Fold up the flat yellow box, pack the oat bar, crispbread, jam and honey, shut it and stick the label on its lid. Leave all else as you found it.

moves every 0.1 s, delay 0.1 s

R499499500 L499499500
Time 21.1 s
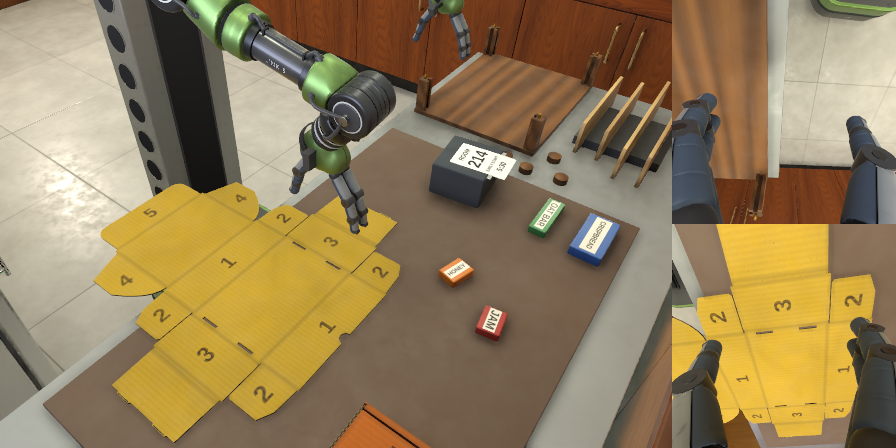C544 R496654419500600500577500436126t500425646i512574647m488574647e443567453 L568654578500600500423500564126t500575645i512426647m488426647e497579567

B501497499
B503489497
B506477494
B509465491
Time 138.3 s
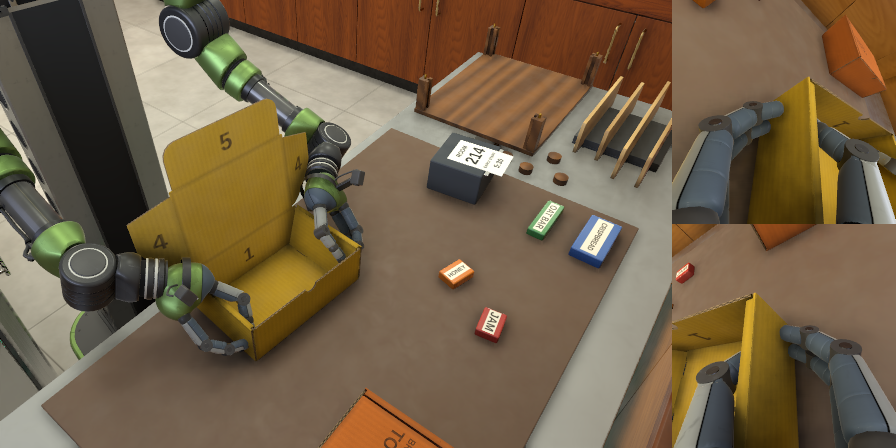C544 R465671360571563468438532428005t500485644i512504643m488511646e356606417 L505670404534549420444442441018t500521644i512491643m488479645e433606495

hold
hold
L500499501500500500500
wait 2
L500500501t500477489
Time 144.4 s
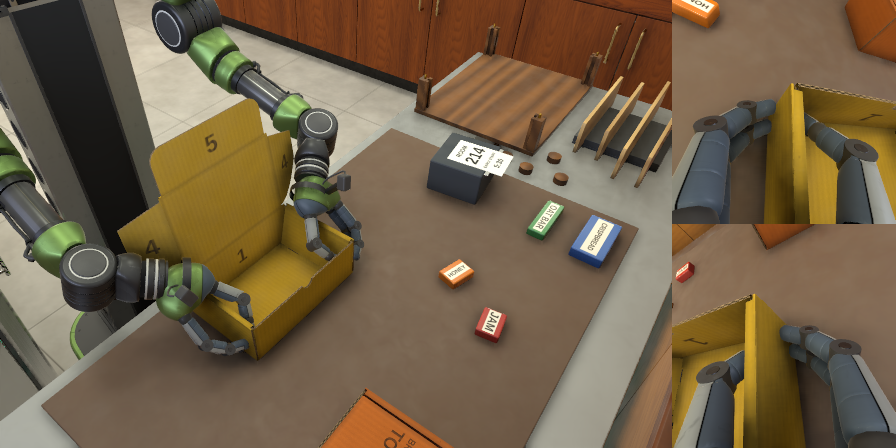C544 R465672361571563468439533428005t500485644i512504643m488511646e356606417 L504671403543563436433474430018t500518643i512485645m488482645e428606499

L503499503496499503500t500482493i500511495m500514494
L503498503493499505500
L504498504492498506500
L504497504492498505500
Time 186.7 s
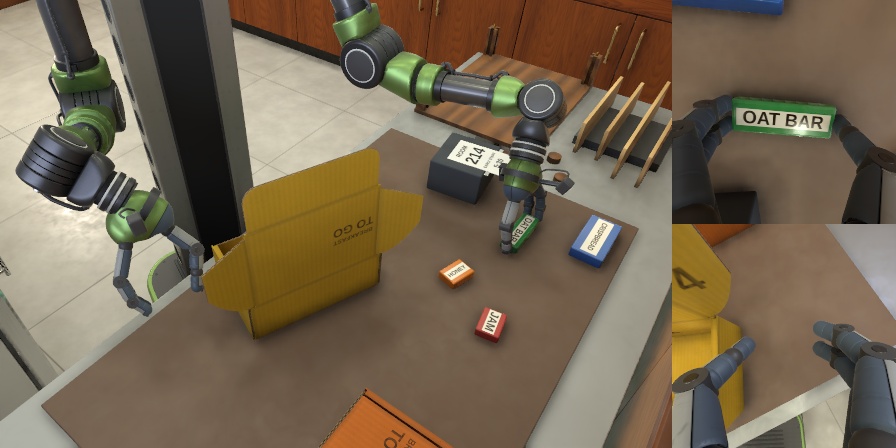C544 R441651366531580449413503451059t500461645i512537647m488537647e385634465 L588676427516598487437500422096t500557645i512443647m488443646e518622495

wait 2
L499478500
L496458501499501500500
L481448501497501500500
L461454502497501500500
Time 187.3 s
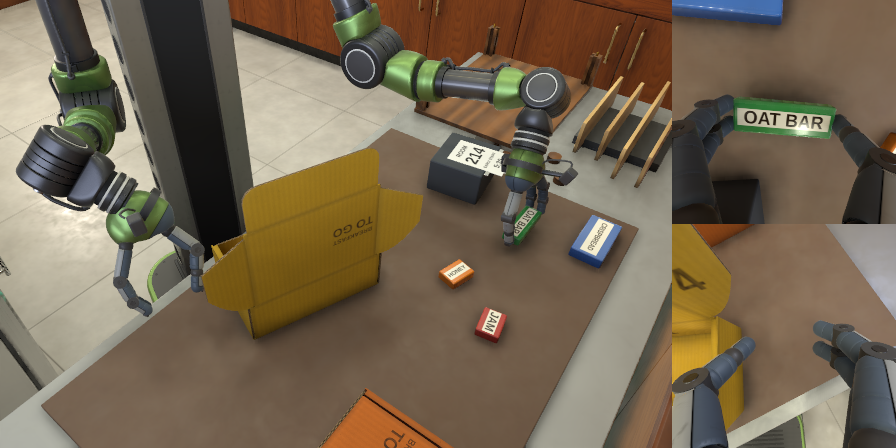C544 R441651366531580449413503451059t500461645i512537647m488537647e385634465 L587666426516598486437500422096t500557645i512444647m488444646e518623496

L442466501498503500500
L431475500499506500500
L427481498500507502500
L425484495499507503500
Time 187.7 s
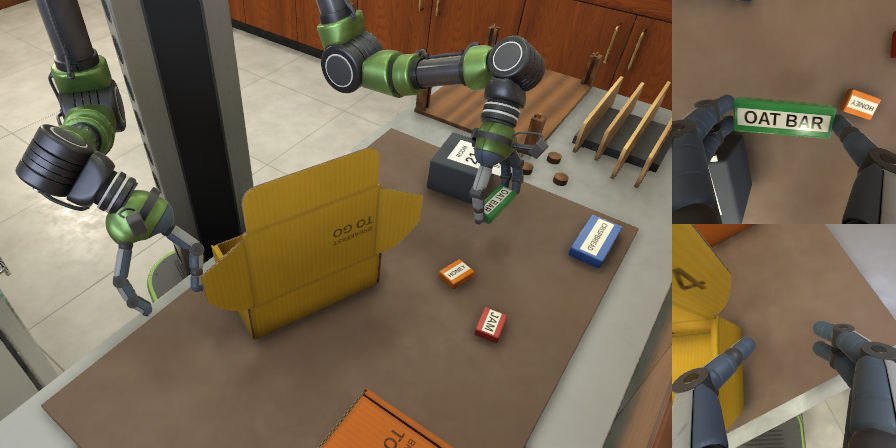C544 R441651366531580449413503451059t500461645i512537647m488537647e385634465 L567656426516597483433498426095t500557645i512444647m488444647e506628500

L426486491498505504500
L426487487497504505500
L426488484496504503500
L426489483496506501500
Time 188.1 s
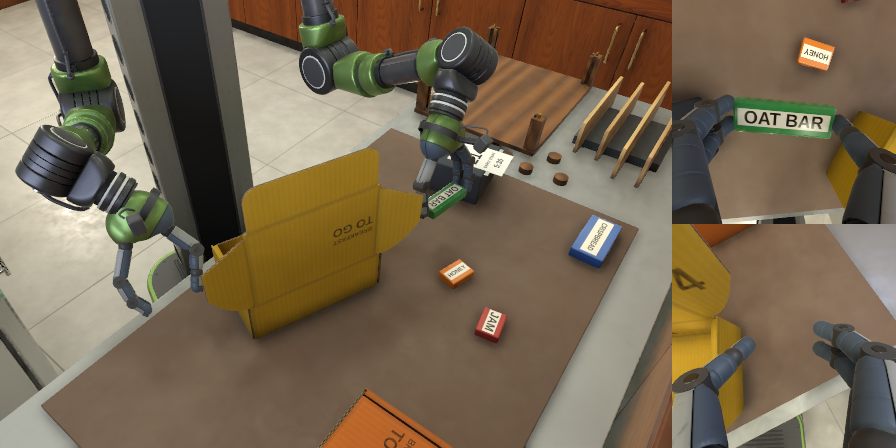C544 R441651366531580449413503451059t500461645i512537647m488537647e385634465 L542652422511597480429493429095t500557645i512444647m488444647e495632505

L425490484496508498500
L425490484497510496500
L425491485498511493500
L425493485499512493500
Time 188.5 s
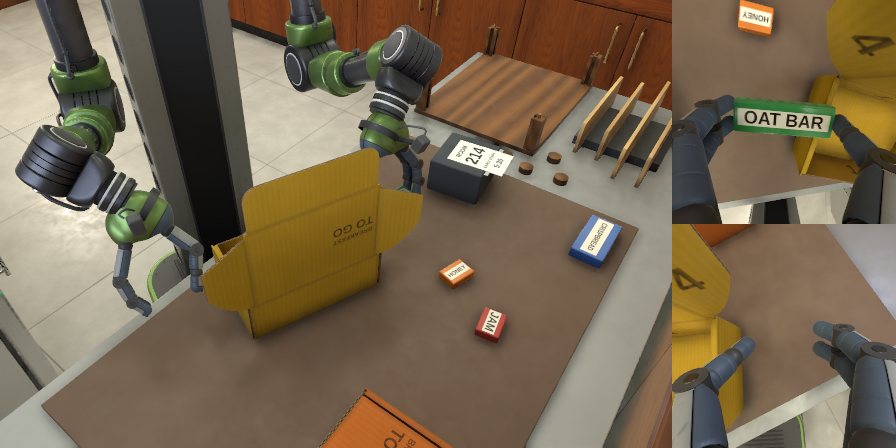C544 R441651366531580449413503451059t500461645i512537647m488537647e385634465 L517649416513596476422495437095t500557645i512444647m488444647e487633509

L425497484501512494500
L426501483503511497500
L427506480505509501500
L432508480507507504500
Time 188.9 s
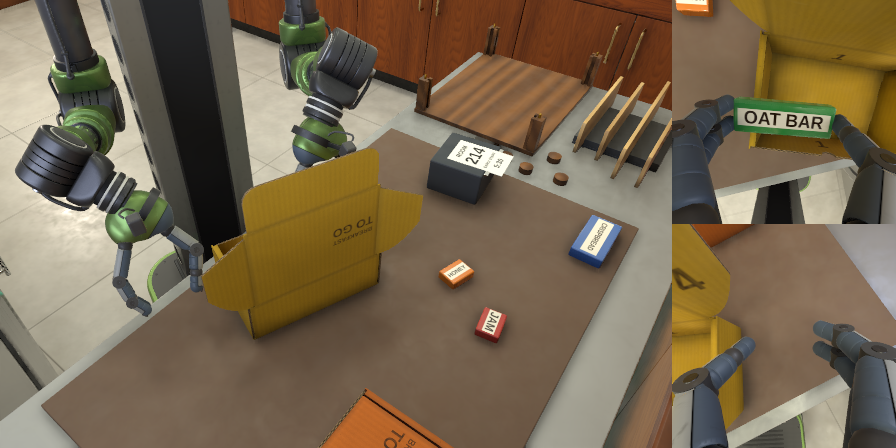C544 R441651366531580449413503451059t500461645i512537647m488537647e385634465 L493649410515596477415501447095t500557645i512444647m488444647e483633508

L451506485506504505500t500491501i500506500m500507501
hold
hold
hold
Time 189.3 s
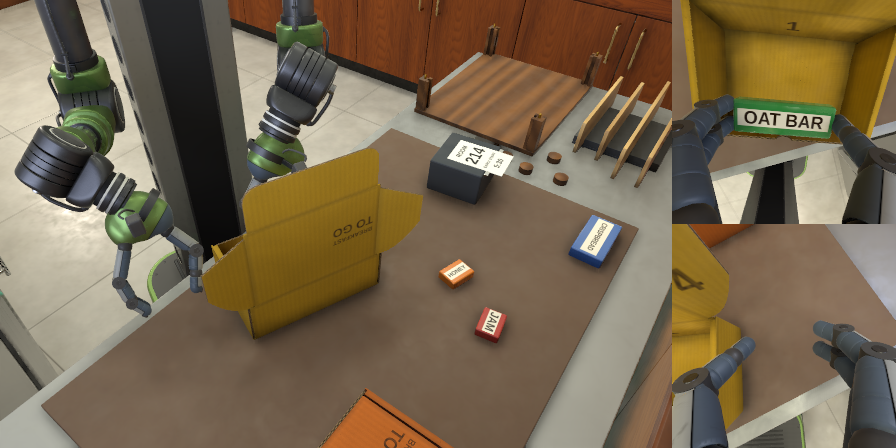C544 R441651366532580449413504451059t500461645i512537647m488537647e385634465 L480651406511598482413500450095t500556645i512444647m488444647e482632503

L500500501
L500500501
L499510500
L498528498
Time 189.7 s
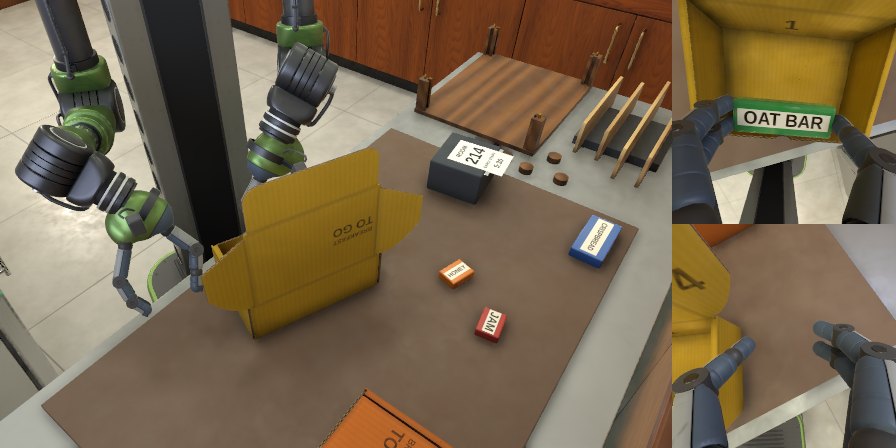C544 R441651366532580449413504451059t500461645i512537647m488537647e385634465 L480651406510598482413500450095t500556645i512444647m488444647e482632504

L498546497
L499556498
L500553500
L500544501
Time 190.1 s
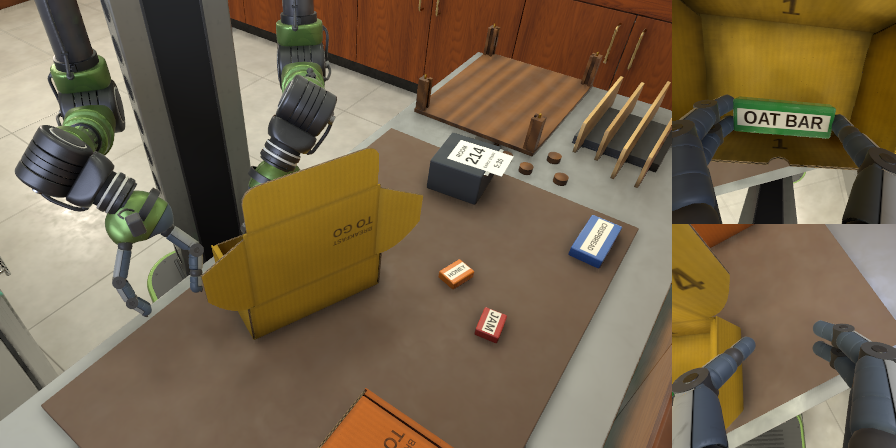C544 R441651366532580449413504451059t500461645i512537647m488537647e385634465 L480668405510598482413500450095t500556645i512444647m488444647e482633508

L500529502t500496501i500503501m500504501
L500516502t500501500i500500501m500500501
L500505501t500502500i500498500m500498500
Lt500503500i500497500m500497500
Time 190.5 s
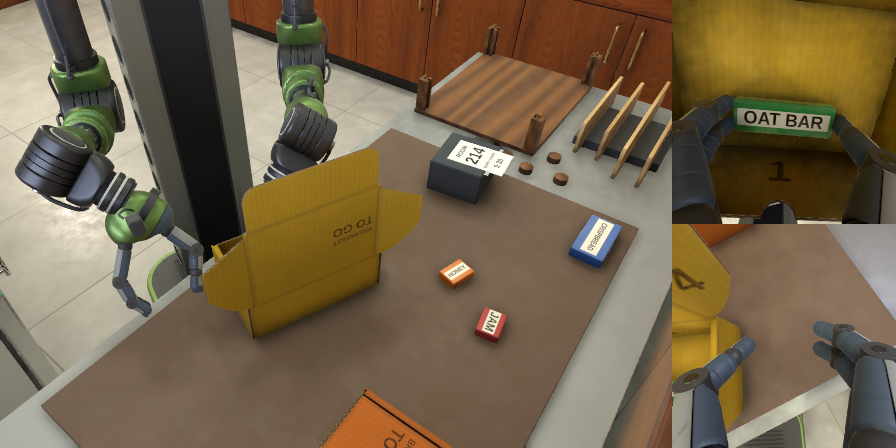C544 R441651366532580449413504451059t500461645i512537647m488537647e385634465 L480675405510598482413500450098t500558645i512442647m488443647e482633509

Lt500503500i500496500m500496500
Lt500508500i500493500m500492500
Lm500491499
Lm500491499
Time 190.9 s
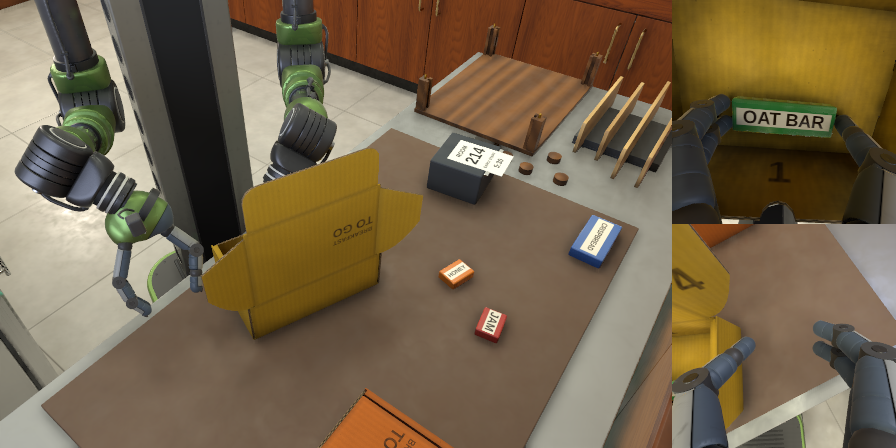C544 R441651366532580449413504451059t500461645i512537647m488537647e385634465 L480675405510598482413500450112t500565645i512436647m488436647e482633509

Lm500497499
Lm500501500
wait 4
L500500502
hold
hold
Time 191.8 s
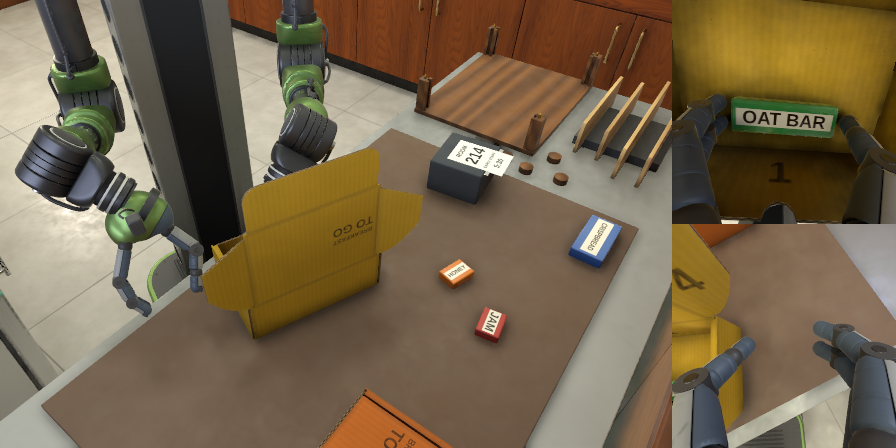C544 R441651366532580449413504451059t500461645i512537647m488537647e385634465 L480675405510598482413500450115t500567645i512435647m488434646e482633510

hold
L500477501
L500454500
L501435500
L504433501500499499500
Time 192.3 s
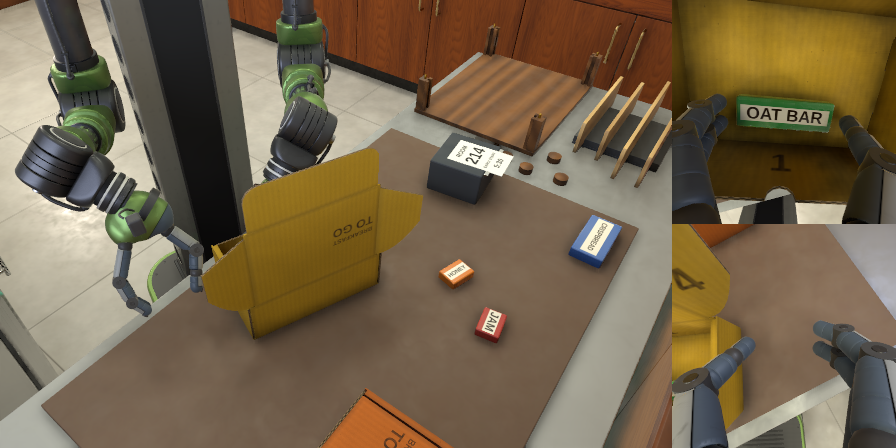C544 R441651366532580449413504451059t500461645i512537647m488537647e385634465 L480667405510598481413499450115t500567645i512435647m488434646e482633507

L520445506499496498500
L540460511497492497500
L560478518496489496500
L571489522496487495500t500504500i500495499m500496500
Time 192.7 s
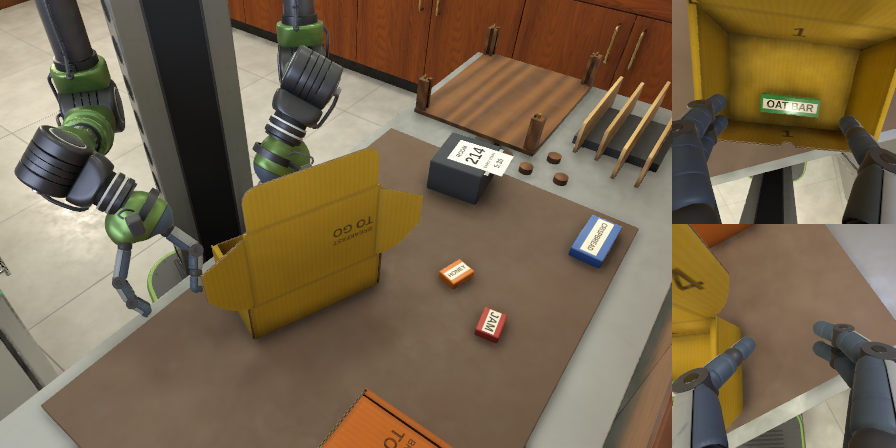C544 R441651366532580449413504451059t500461645i512537647m488537647e385634465 L488650407513597480416500446115t500567645i512435647m488434646e484633505

L577496523499488494500t500507500i500491499m500492500
L578498521502489493500t500507500
L579500519505492494500i500495500
L580501516508494495500
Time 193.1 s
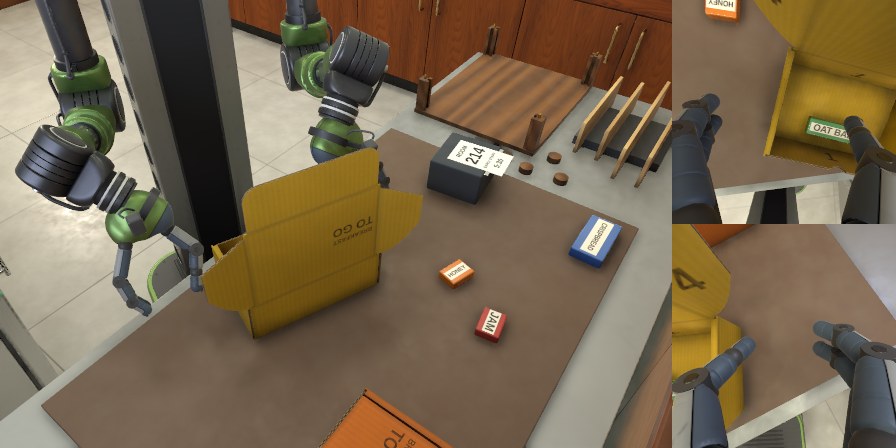C544 R441651366532580449413504451059t500461645i512537647m488537647e385634465 L513648414522596481424504435126t500574645i512426646m488426646e487633507

L581502513511496497500
L582503511512498498500
L582504509512499500500
L582505508511500501500
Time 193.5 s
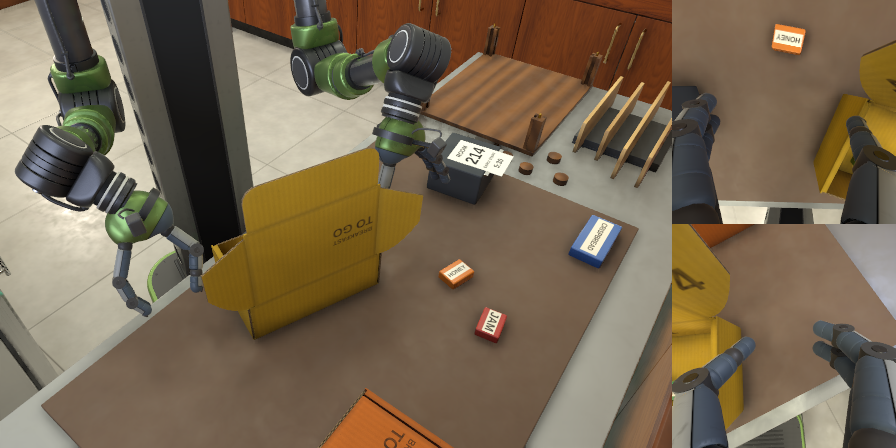C544 R441651366532580449413504451059t500461645i512537647m488537647e385634465 L540649419525597493427514433126t500575645i512426646m488426646e497630497

L582506506508499501500
L581506504504498501500
L581507503499496501500
L581507502494495500500
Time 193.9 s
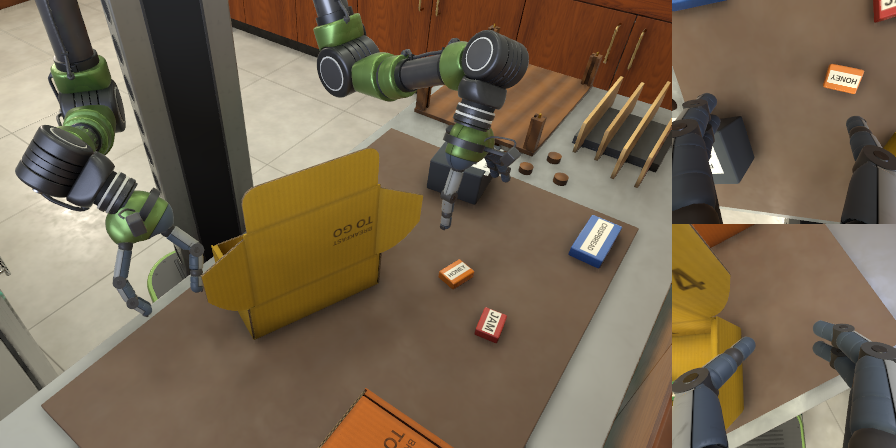C544 R441651366532580449413504451059t500461645i512537647m488537647e385634465 L567651420523597502428518433126t500575645i512426647m488426646e513623489

L581507501490494499500
L581505501487494497500
L581504501485494496500
L580503501484494496500
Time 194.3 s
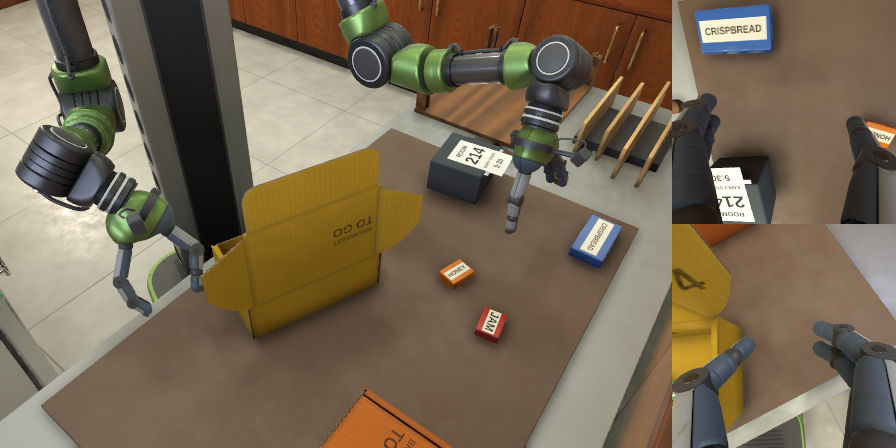C544 R441651366532580449413503451059t500461645i512537647m488537647e385634465 L595654421523597493432511427126t500575645i512426647m488426646e527615487

L575508502484494496500
L566515502486494496500
L544529502
L522539501495498497500
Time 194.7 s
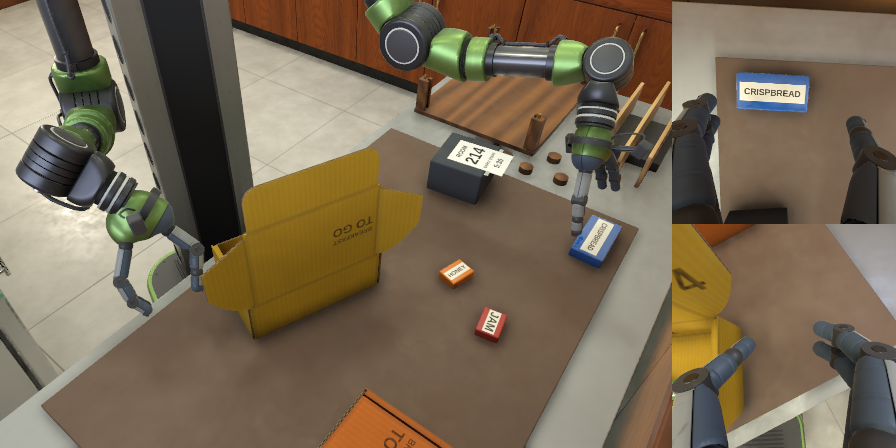C544 R441651366531580449413503451059t500461645i512537647m488537647e385634465 L619657421527594479437501422126t500575645i512426647m488426646e540605488

L505533500
L499519500
hold
hold
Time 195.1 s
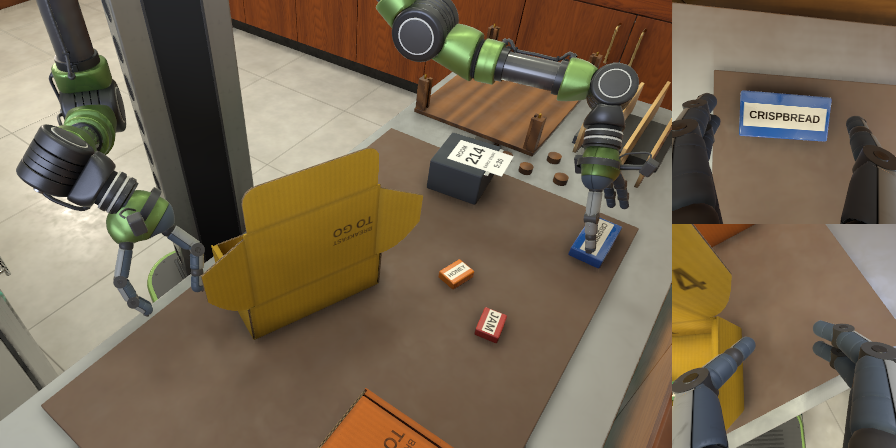C544 R441651366531580449413503451059t500461645i512537647m488537647e385634465 L623667421529593477438500421126t500575645i512426647m488426646e542604488

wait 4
L498498500
hold
L498498500
hold
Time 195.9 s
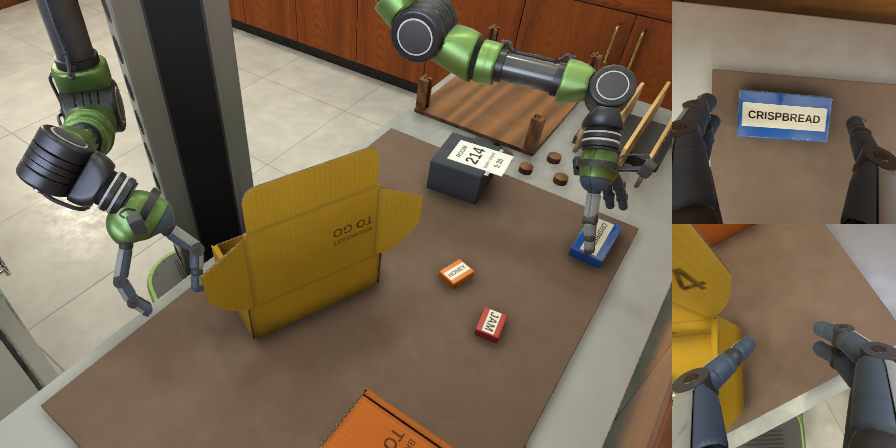C544 R441651366531580449413503451059t500461645i512537647m488537647e385634465 L623667421530593477438500421126t500575645i512426647m488426646e541604488

hold
L498507500
L498515500
L498522500
L498522500
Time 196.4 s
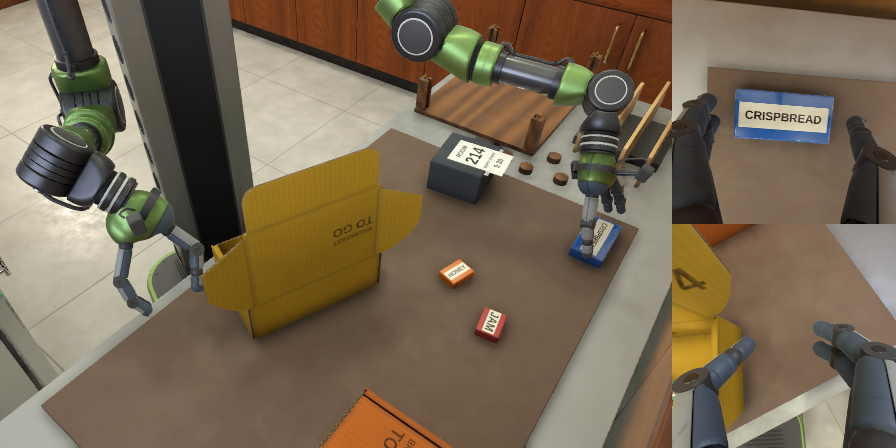C544 R441651366531580449413503451059t500461645i512537647m488537647e385634465 L623671421529593477438500421126t500575645i512426647m488426646e542604488

L498516500
hold
hold
Lt500495500i500504500m500505500
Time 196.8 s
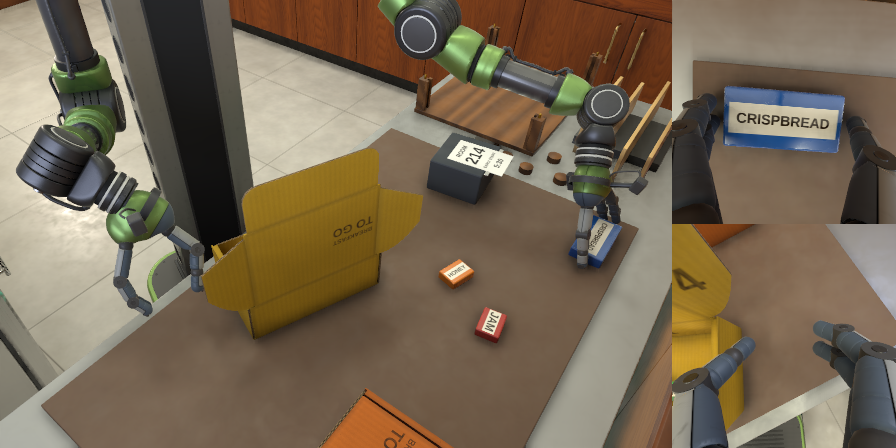C544 R441651366531580449413503451059t500461645i512537647m488537647e385634465 L622676421530593477438500421126t500575645i512426647m488426646e543603487

Lt500494500i500505500m500506500
Li500505500m500505500
Lt500495500i500504500m500505500
Lt500495500i500505500m500505500
Lt500495500m500505500
